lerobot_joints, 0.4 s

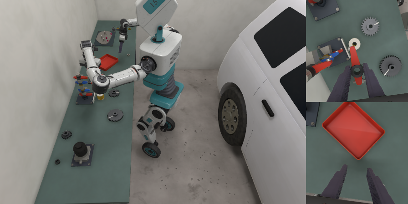R joints 89 43 -86 99 -95 82 26, 523 -172 136, 19 11 -98, 49 -87 0, 50. L joints 122 71 -104 113 -75 103 -32, 381 356 236, -1 3 -100, -96 -27 0, 31. Torso joints 347. Base. Camera -419 1086 1129, 28 -61 -74, -89 -46 4
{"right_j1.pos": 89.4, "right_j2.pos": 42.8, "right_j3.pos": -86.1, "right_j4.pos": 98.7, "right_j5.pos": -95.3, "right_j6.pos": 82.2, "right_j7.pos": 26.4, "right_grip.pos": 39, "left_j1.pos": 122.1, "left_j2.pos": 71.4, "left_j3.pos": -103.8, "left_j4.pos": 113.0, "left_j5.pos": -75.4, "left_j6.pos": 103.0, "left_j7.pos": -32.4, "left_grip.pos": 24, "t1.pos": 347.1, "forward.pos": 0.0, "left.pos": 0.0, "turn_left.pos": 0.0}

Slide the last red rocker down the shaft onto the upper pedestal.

{"right_j1.pos": 87.1, "right_j2.pos": 47.8, "right_j3.pos": -88.3, "right_j4.pos": 90.5, "right_j5.pos": -92.9, "right_j6.pos": 86.1, "right_j7.pos": 13.1, "right_grip.pos": 39, "left_j1.pos": 124.8, "left_j2.pos": 59.4, "left_j3.pos": -100.3, "left_j4.pos": 109.1, "left_j5.pos": -67.6, "left_j6.pos": 103.9, "left_j7.pos": -41.6, "left_grip.pos": 0, "t1.pos": 345.9, "forward.pos": 0.0, "left.pos": 0.0, "turn_left.pos": 0.0}
